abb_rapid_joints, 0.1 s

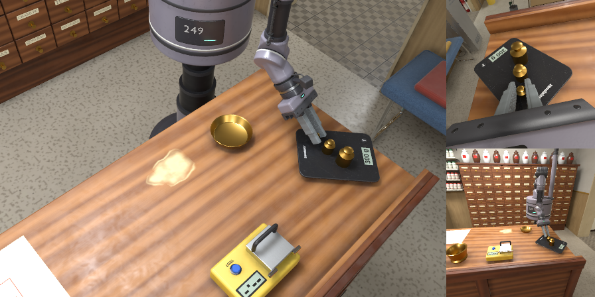R joints -31 65 113 142 52 -12, 466 345 907, 43 59 -68, 81 -59 0, 20. Torso joints 287. Camera 1257 14 1835, -62 6 -79, -1 100 8
MoveAbsJ [-30.5,65.0,112.6,141.7,52.0,-12.0], vmax, fine, tool0;
g_MoveTo 19.7;
Set_torso [286.5];

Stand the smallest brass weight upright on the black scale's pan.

MoveAbsJ [-30.5,65.8,112.1,141.8,52.4,-12.4], vmax, fine, tool0;
g_MoveTo 10.0;
